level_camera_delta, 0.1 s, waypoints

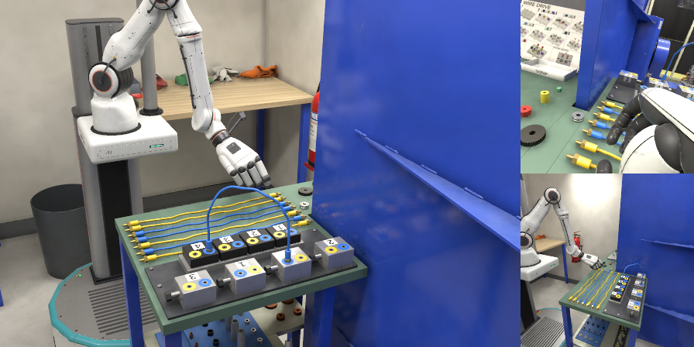R 23 742 1548, 46 89 4, 42 -18 -89, 12, tips 24 43 154, 25 91 156, 9 61 105, -14 57 94, -31 56 84. Base. Camera 787, 1 41 91, 100 -2 0

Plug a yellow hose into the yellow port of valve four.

R505510500500500500496t500504500i500496500m500500500r500500499l500500499 B500500500
